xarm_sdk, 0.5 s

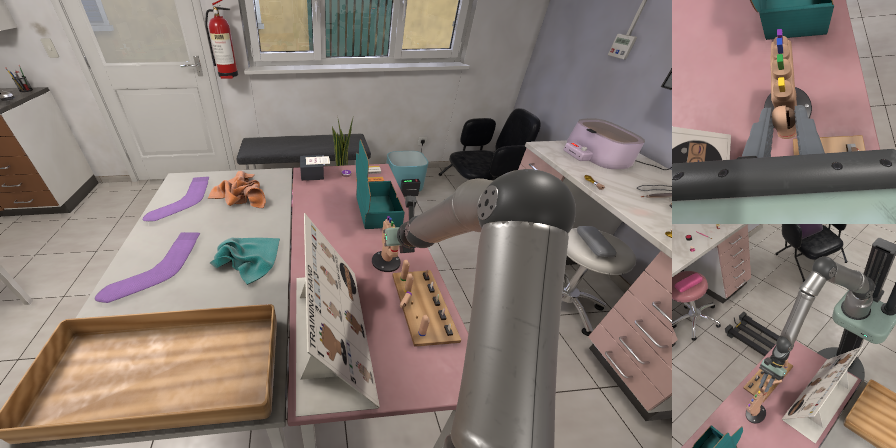R 730 -106 165, 71 2 -71, 2 -100 -1, 22. Camera 18 142 794, 78 -7 -62, -9 -100 0
arm.set_servo_cartesian([730.2, -105.7, 164.7, -179.4, -45.1, 0.6])
arm.set_gripper_position(169)

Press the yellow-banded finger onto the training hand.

arm.set_servo_cartesian([730.4, -105.6, 171.7, -179.4, -45.1, 0.6])
arm.set_gripper_position(270)
